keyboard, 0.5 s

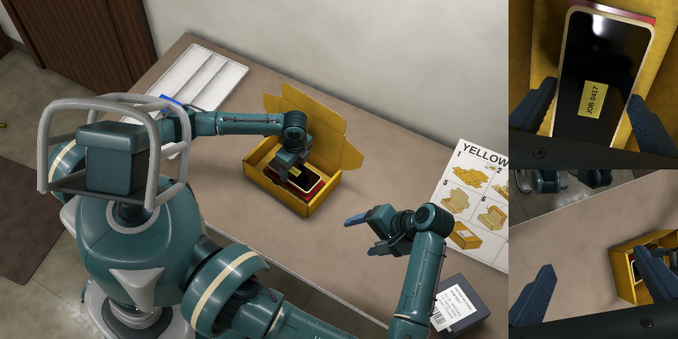R 204 1122 524, -55 80 23, -61 -57 54, 80. L 63 1311 833, 0 100 -1, 66 1 75, 74. Base. Camera 1366, -3 84 54, 100 4 0

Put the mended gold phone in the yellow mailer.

L> f16 x10
